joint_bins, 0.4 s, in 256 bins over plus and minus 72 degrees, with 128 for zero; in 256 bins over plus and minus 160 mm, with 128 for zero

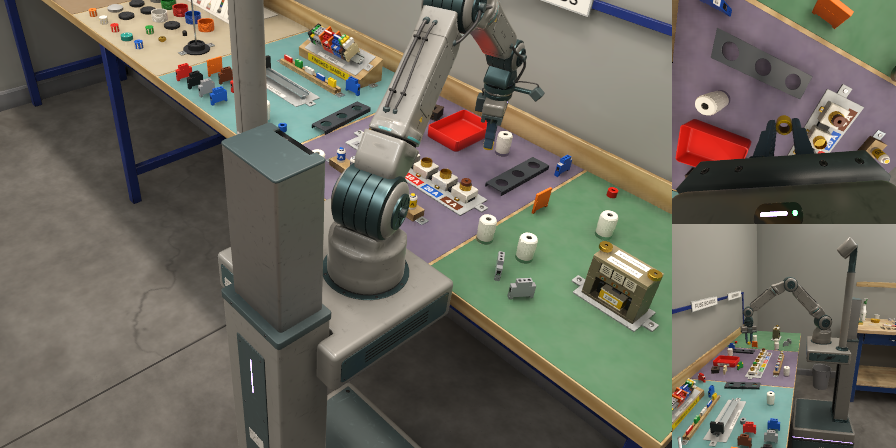R joints -18 39 -4 91 3 50 73, 602 144 110, 0 -1 -100, -87 -49 0, 22. Torso joints 530. Base. Camera -634 -677 968, 53 58 -62, 75 -66 3

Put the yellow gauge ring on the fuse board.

110 124 131 136 126 124 138 0 128 128 128 128
